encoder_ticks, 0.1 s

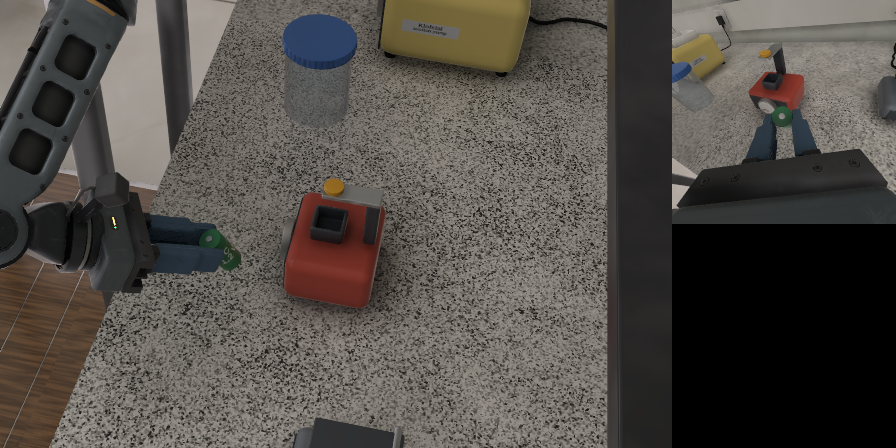R joints -108 101 114 121 -39 -110 47, 439 548 112, -44 80 -41, 88 48 0, 25. Torso joints 322. Camera 1037 749 902, -64 -7 -76, -18 98 6
814,3198,3344,3425,1607,799,2587,25,322

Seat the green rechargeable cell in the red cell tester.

870,3235,3418,3414,1606,750,2511,0,322
